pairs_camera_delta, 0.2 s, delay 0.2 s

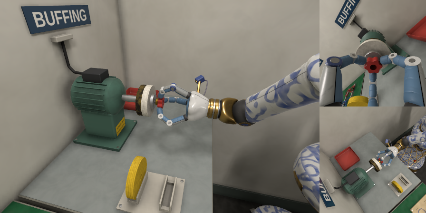R -3 -15 548, -97 -13 22, 5 74 67, 35, tips 0 -25 132, 23 13 133, -22 13 133. Base. Camera 427, 0 -86 -51

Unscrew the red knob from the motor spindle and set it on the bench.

position x=+1 y=+1 z=+1 rotation rx=-0.4 ry=+0.1 rz=+0.0 grip=+12 thumb thumb_x=+0 thumb_y=-6 thumb_z=+0 index index_x=+5 index_y=+2 index_z=+0 middle middle_x=-6 middle_y=+3 middle_z=-1 | base forward=+0 left=+0 turn_left=+0.0
